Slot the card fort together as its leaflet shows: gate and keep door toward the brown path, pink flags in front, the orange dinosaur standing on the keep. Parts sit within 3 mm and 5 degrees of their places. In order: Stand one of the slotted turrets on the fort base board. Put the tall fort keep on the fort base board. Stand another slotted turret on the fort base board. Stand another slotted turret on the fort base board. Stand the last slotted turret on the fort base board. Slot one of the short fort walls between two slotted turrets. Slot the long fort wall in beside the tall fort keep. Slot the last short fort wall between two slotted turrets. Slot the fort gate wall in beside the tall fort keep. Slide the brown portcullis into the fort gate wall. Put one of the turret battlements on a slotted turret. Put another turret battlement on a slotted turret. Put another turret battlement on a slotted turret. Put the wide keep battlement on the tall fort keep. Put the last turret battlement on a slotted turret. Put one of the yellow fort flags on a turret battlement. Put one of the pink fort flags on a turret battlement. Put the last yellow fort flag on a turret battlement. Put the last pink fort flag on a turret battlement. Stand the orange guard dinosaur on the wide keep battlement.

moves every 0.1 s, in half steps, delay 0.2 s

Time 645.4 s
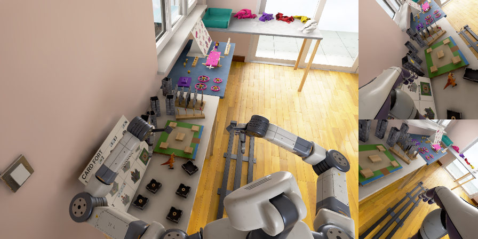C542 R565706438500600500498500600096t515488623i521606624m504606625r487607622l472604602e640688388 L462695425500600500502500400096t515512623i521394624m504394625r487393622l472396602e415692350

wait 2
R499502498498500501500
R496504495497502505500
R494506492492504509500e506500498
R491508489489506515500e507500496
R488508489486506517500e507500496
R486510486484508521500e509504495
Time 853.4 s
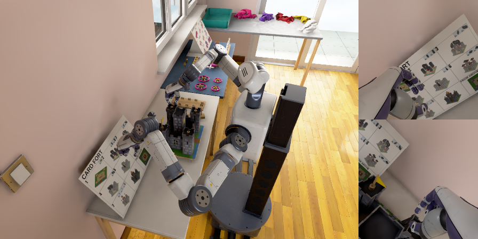C542 R486707522497600503400496505009t515530625i515563626m507544574r490541566l479539560e557668590 L439700418500600500596500473027t515474624i524432625m507432625r490460566l478461559e507695356

R551546606499470496500e607564577
R550546605497470497500e613560564
R548546603497470497500
R545556596497472497500
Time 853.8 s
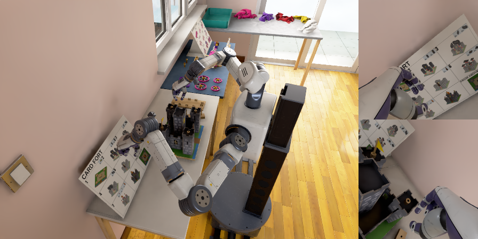C542 R495716543498600501401498485009t515530625i515563626m507544574r490541566l479539560e577681606 L439700418500600500596500473027t515474624i524432625m507432625r490460566l478461559e507695356

R537570581497476497500
R524584553500484497500
R513590531500492497500
R505578509
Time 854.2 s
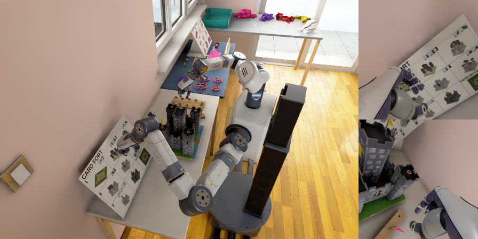C542 R503729559500600500405500469009t515530625i515563626m507544574r490541566l479539560e594692612 L439700418500600500596500473027t515474624i524432625m507432625r490460566l478461559e507695356

R503558503
R500530500e503502500
R500512500e504498502
hold
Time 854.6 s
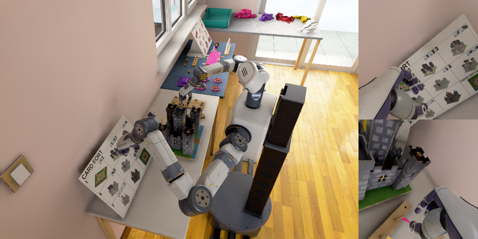C542 R504741560501600500405501468009t515530625i515563626m507544574r490541566l479539560e596697612 L439700418500600500596500473027t515474624i524432625m507432625r490460566l478461559e507695356

hold
hold
R500518500496498501500
R500536500493496501500
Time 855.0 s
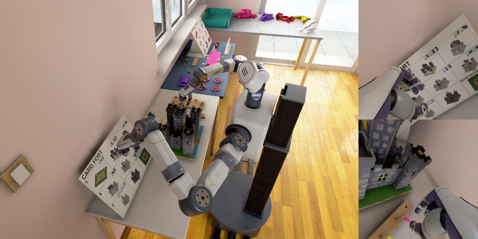C542 R504741560500600500405500468009t515530625i515563626m507544574r490541566l479539560e596697612 L439700418500600500596500473027t515474624i524432625m507432625r490460566l478461559e507695356

R501548502
R500544500497500500500t500506500i500494500
R500530500
R500518500t500506500i501494500
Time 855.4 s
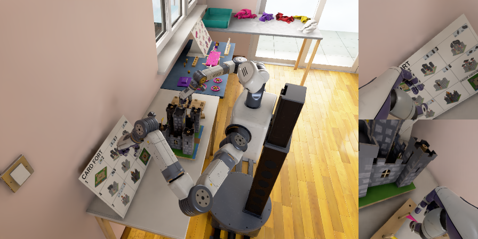C542 R504749560500600496406499467007t515531625i515562626m507544574r490541566l479539560e597700613 L439700418500600500596500473027t515474624i524432625m507432625r490460566l478461559e507695356

Rt500506500i501494500
R500504500t500505500i501494500
Rt500506499i500495499
Ri501494498r500500499l500500499
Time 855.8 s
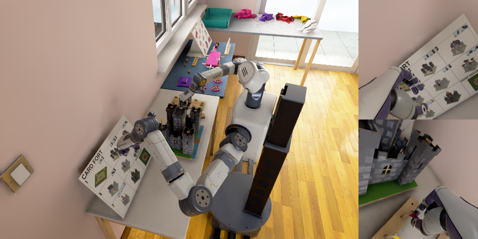C542 R504751560500600496406499467000t515539625i516554626m507544574r490541566l479539560e597701613 L439700418500600500596500473027t515474624i524432625m507432625r490460566l478461559e507695356

Rt501508497i501491497m500500497r500500497l500500498
Rl500500497
Rt501508497m500500497r500500497
Rm500500497r500500497l501501497
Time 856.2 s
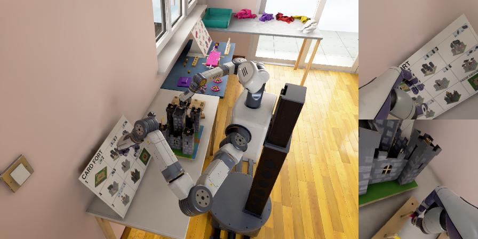C542 R504751560500600496406499467000t515540624i516552626m507544572r490541564l479539558e597701613 L439700418500600500596500473027t515474624i524432625m507432625r490460566l478461559e507695356

Rm500500497r500500497
hold
Rm500500497r500501497l500500498
R500490500
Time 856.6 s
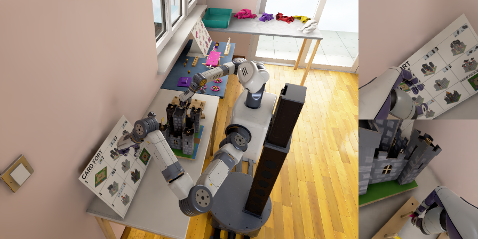C542 R504751560500600496406499467000t515540624i516552626m507544568r490541561l479540555e597701613 L439700418500600500596500473027t515474624i524432625m507432625r490460566l478461559e507695356

R500468500
R500444497m500501498r500501498l500501499
R502424496500502500500
R504416489500506500500e496466498
R509412479501512502500e495460497
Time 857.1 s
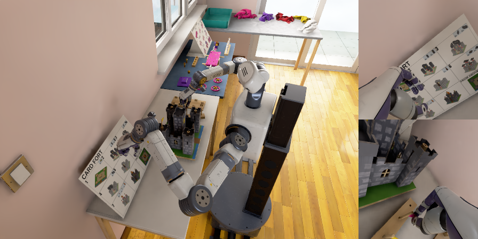C542 R504744560500600496406499467000t515540624i516552626m507545565r490542558l478541553e597698613 L439700418500600500596500473027t515474624i524432625m507432625r490460566l478461559e507695356

R517412462501522502500e486454493
R526410444503532500500e477446491
R530408430504540502500e460434484
R533408425503544503500e451424476
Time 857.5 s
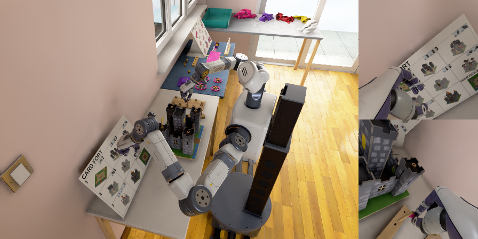C542 R506727555499600497403498478000t515540624i516552626m507545565r490542557l478541552e595689612 L439700418500600500596500473027t515474624i524432625m507432625r490460566l478461559e507695356

R533408422503546503500e443412467
R535410423503546503500e438402455
R535414421503548503500e437392441
R535422421501548504500
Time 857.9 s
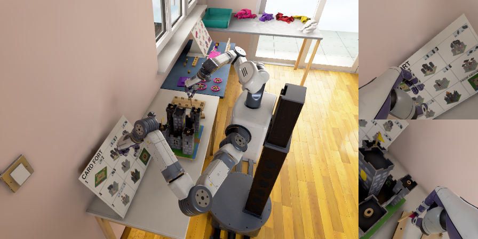C542 R513709540496600500400496507000t515540624i516552626m507545565r490542557l478541552e585673606 L439700418500600500596500473027t515474624i524432625m507432625r490460566l478461559e507695356

R528452434500538503500
R518496459501522502500
R508522485500510500500
R502522499
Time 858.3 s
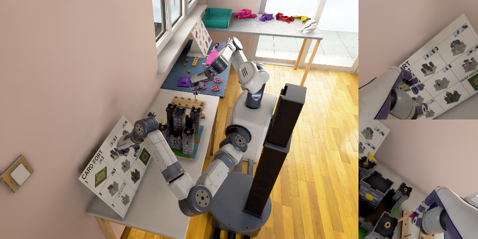C542 R519696527493600502406493535000t515540624i516552626m507545565r490542557l478541552e576657594 L439700418500600500596500473027t515474624i524432625m507432625r490460566l478461559e507695356

hold
hold
hold
R500514500
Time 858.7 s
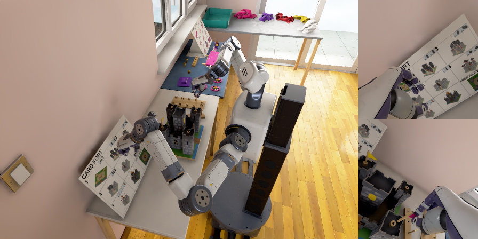C542 R519700526493600502407493537000t515540624i516552626m507545565r490542557l478541552e575657594 L439700418500600500596500473027t515474624i524432625m507432625r490460566l478461559e507695356

R500528500501498502500
R499536498503498503500
R499532498503498503500
R499524498
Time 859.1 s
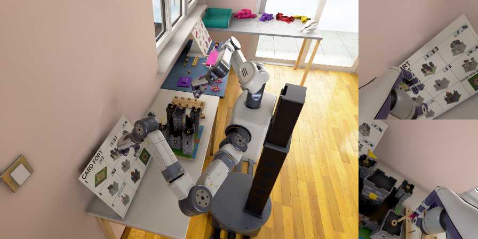C542 R519703526493600503407492536000t515540624i516552626m507545565r490542557l478541552e573658594 L439700418500600500596500473027t515474624i524432625m507432625r490460566l478461559e507695356

R500516500
R500510500
R500508500
R500508500
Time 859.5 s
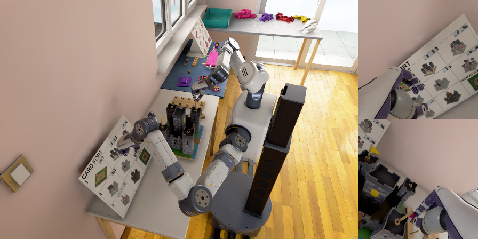C542 R519707526492600504407491536000t515540624i516552626m507545565r490542557l478541552e572660594 L439700418500600500596500473027t515474624i524432625m507432625r490460566l478461559e507695356

R500506500
R500504500
hold
hold
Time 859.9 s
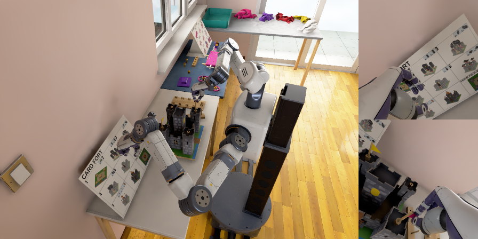C542 R519709526492600504407491536000t515540624i516552626m507545565r490542557l478541552e572660595 L439700418500600500596500473027t515474624i524432625m507432625r490460566l478461559e507695356

hold
R500506500
R500510500
R500514500
R500512500500500503500t501506499i501494498
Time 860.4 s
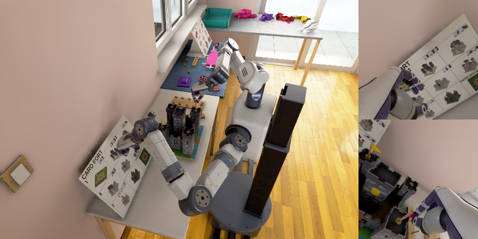C542 R519710526492600504407491536000t515540624i516552626m507545565r490542557l478541552e571661595 L439700418500600500596500473027t515474624i524432625m507432625r490460566l478461559e507695356

Rt500502499i500498499
Rt500499500i500501500
Rt500497500i500503500
Rt500495500i499505500
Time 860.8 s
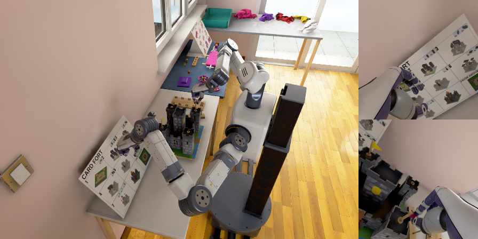C542 R519711525491600503407490536000t514539624i516553626m507545565r490542557l478541552e571661595 L439700418500600500596500473027t515474624i524432625m507432625r490460566l478461559e507695356

Rt501491500i499509500m500500502r500499504l500498502
Rt501495500i499507500m500499507l501498503
Rl501498503
Ri500501500m499501504r500500502l500500504
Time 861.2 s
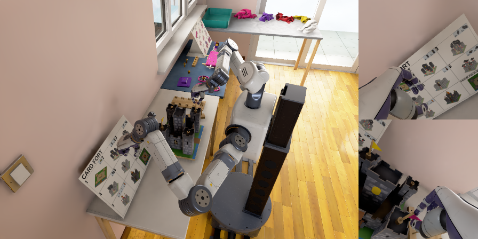C542 R519711525491599503407490536006t515532624i516561626m507544568r490541560l478539554e571661595 L439700418500600500596500473027t515474624i524432625m507432625r490460566l478461559e507695356

Rm499500502r500500502
Rm500500502r500500502l500501503
Rr500500502
Rm500500502r500500502l501500501
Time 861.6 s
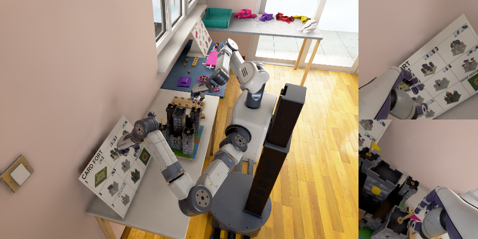C542 R519711525491599504407490536006t515532624i516562626m506544573r490541564l478540559e571661595 L439700418500600500596500473027t515474624i524432625m507432625r490460566l478461559e507695356

Rr500500502
R500498500
R500490500r500499501
R500480500e509486495
R500474500
R502470499
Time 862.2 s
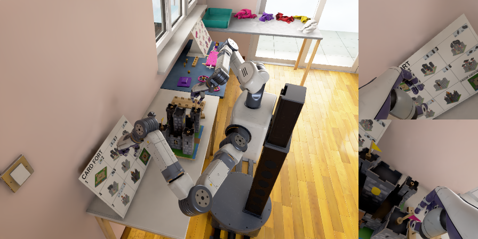C542 R519710526491599504407490536006t515532624i516562626m506544574r490540566l479539559e572660595 L439700418500600500596500473027t515474624i524432625m507432625r490460566l478461559e507695356

R500470500
R500472500
R500482500
hold
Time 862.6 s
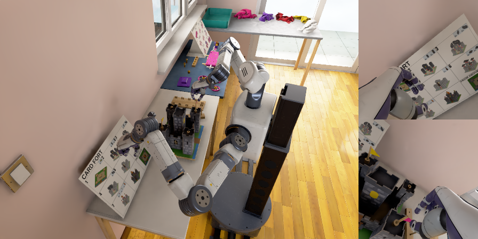C542 R519704525491599504407490536006t515532624i516562626m506544574r490540566l479539559e574658594 L439700418500600500596500473027t515474624i524432625m507432625r490460566l478461559e507695356

hold
hold
R500480503500498500500
R501468510500494500500t500498500i500501500
R499484535500480497500
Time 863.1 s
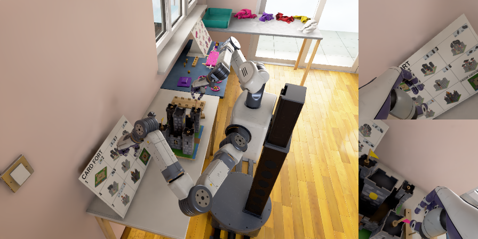C542 R519703525491600504407490536006t515532624i516562626m506544574r490540566l479539559e574658594 L439700418500600500596500473027t515474624i524432625m507432625r490460566l478461559e507695356

R496524564500466494500
R493560582501458492500
R493578585501456492500
R495584578500456494500e590598547
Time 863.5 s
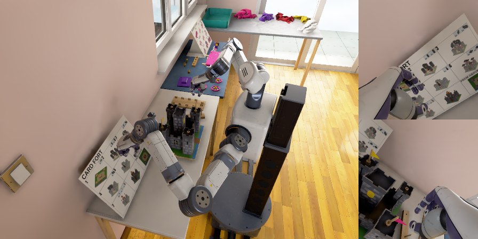C542 R518702533493600503402492520009t515530624i516563626m506544574r490540566l479539559e584669604 L439700418500600500596500473027t515474624i524432625m507432625r490460566l478461559e507695356

R495586578500456494500e592588534
R494586579499456496500
R494586576498458494500
R496588564499466496500
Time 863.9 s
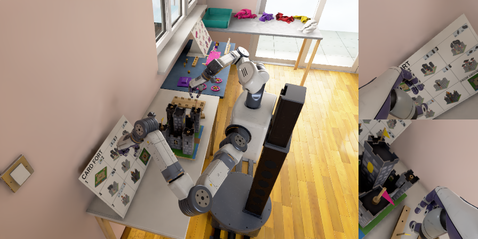C542 R517719549497600501400497491009t515530624i516563626m506544574r490540566l479539559e601687612 L439700418500600500596500473027t515474624i524432625m507432625r490460566l478461559e507695356

R498586547500474497500
R498572525502484499500
R499552511500492500500
R500528503
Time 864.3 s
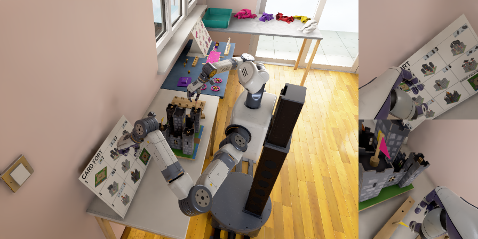C542 R517736560500600500405500470009t515530624i516563626m506544574r490540566l479539559e609696613 L439700418500600500596500473027t515474624i524432625m507432625r490460566l478461559e507695356

hold
hold
hold
hold
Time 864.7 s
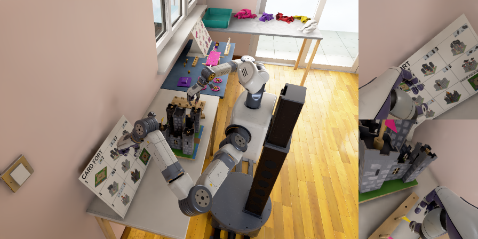C542 R517741561500600500405500468009t515530624i516563626m506544574r490540566l479539559e610698613 L439700418500600500596500473027t515474624i524432625m507432625r490460566l478461559e507695356

R500518500496500501500
R500536500492498499500
R501548502
R501544502t500506500i500494500e506508500
R500532500e504504502
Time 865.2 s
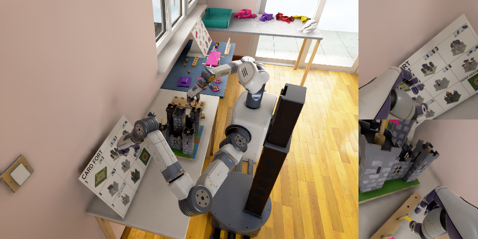C542 R517746561500600496406499467009t515530624i516563626m506544574r490540566l479539559e610700613 L439700418500600500596500473027t515474624i524432625m507432625r490460566l478461559e507695356

R500518500t500506500i501493500e504502502
R500508500t500505500i501493500e503498500
Rt500505500i501494500e501502502
Rt500505500
